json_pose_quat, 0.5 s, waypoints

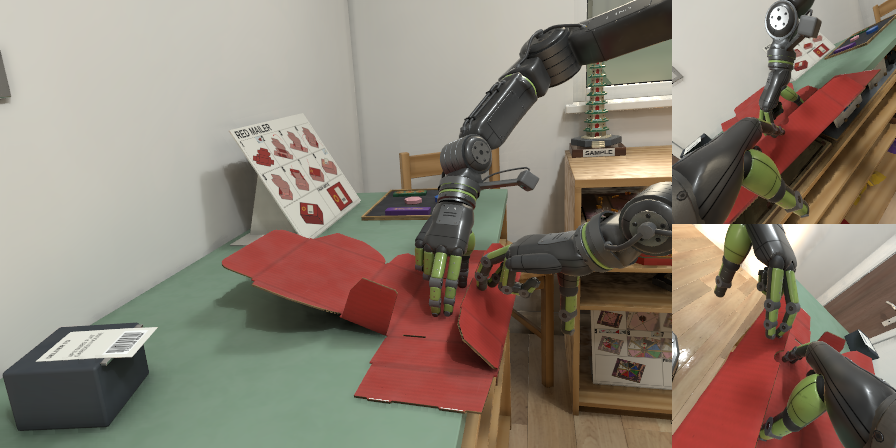R 464 -12 795, 9 2 -100, 11 99 3, 96, tips 16 -12 123, 23 98 126, 7 106 126, -10 40 66, -21 39 60. L 354 59 815, 27 -24 -93, -86 36 -35, 96, tips 15 12 123, 24 -104 125, 7 -110 125, -10 -40 66, -21 -39 59. Base. Camera 327 803 1132, 35 -90 -25, -94 -34 -10
{"right": {"position": [0.464, -0.012, 0.795], "rotation": [0.044, 0.056, 0.997, 0.014], "gripper": 0.096, "thumb": [0.016, -0.012, 0.123], "index": [0.023, 0.098, 0.126], "middle": [0.007, 0.106, 0.126], "ring": [-0.010, 0.040, 0.066], "little": [-0.021, 0.039, 0.060]}, "left": {"position": [0.354, 0.059, 0.815], "rotation": [0.050, -0.534, 0.824, -0.179], "gripper": 0.096, "thumb": [0.015, 0.012, 0.123], "index": [0.024, -0.104, 0.125], "middle": [0.007, -0.110, 0.125], "ring": [-0.010, -0.040, 0.066], "little": [-0.021, -0.039, 0.059]}, "base": [0.000, 0.000, 0.000]}

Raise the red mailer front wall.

{"right": {"position": [0.457, -0.015, 0.780], "rotation": [0.038, 0.050, 0.998, 0.011], "gripper": 0.084, "thumb": [0.017, -0.005, 0.125], "index": [0.025, 0.091, 0.128], "middle": [0.006, 0.106, 0.125]}, "left": {"position": [0.304, 0.056, 0.807], "rotation": [0.137, -0.534, 0.802, -0.230], "thumb": [0.016, 0.012, 0.123], "index": [0.024, -0.106, 0.124], "middle": [0.004, -0.113, 0.124]}}
